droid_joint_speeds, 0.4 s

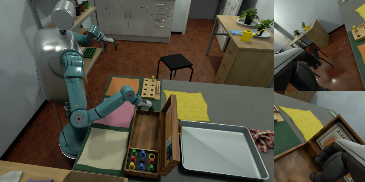R joints -10 45 33 120 42 -79 18, 394 -504 122, -1 0 -100, 95 -32 -1, 28, tips 15 26 124, 21 68 126, 4 69 125. L joints 50 37 -38 144 32 -113 58, 426 173 227, 9 0 -100, -100 4 -9, 70, tips 15 -4 125, 21 -89 126, 4 -89 125. Torso joints 272. Base. Camera 32 -1121 927, 34 68 -66, 90 -44 0

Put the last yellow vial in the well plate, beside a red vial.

[0.75, 0.04, -0.93, -0.04, -0.39, -0.21, 0.50, 0.71, 0.000, 0.000, 0.000, 0.000, 0.000, 0.000, 0.000, 0.000, 0.000, 0.00, 0.00, 0.00, 0.00, 0.00, 0.00, 0.00, 0.27, 0.000, 0.000, 0.000, 0.000, 0.000, 0.000, 0.000, 0.000, 0.000, 0.001, 0.000, 0.000, 0.000]
